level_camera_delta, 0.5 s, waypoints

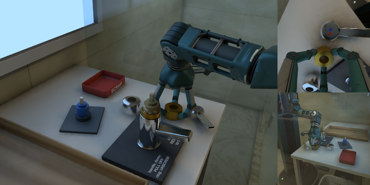R 114 414 601, 0 100 0, -27 0 -96, 44, tips 0 -30 151, 27 16 152, -26 15 151. Base. Camera 434, 2 51 86, 100 -4 0

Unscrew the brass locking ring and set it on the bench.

R500500500500500500512t500492500i506504501m493504501
